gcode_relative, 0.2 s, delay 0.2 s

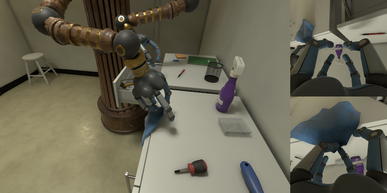R 862 -210 844, 24 34 -91, 11 92 38, 1, tips 0 -10 178, 72 0 179, -2 11 175, -72 0 178. L 594 -61 915, 73 22 -64, -64 55 -54, 50, tips 0 35 179, 35 0 179, 0 -35 179, -35 0 179. Camera 1188 -504 1223, -67 45 -59, 56 83 -1

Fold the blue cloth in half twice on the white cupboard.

T1 G91 G1 X6.6 Y24.0 Z-0.9 A0.1 B-0.2 C1.0 S0.0
T2 G91 G1 X0.0 Y0.0 Z0.0 A0.0 B0.0 C0.0 S50.2
